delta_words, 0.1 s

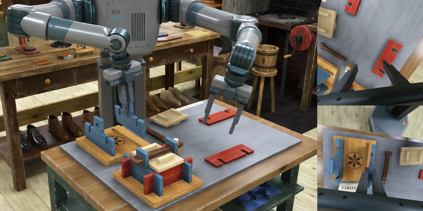R -104 593 1386, 10 99 9, 80 -13 59, 12. L 210 615 1309, -22 97 11, 93 24 -29, 84. Base. Camera 740, 0 38 92, 100 -1 0

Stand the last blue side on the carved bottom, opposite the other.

R left 18 down 15 near 3 ccw 2 tipleft 1 close 12 L right 7 down 25 near 27 tipnear 8 cw 25 tipright 7 B500500500
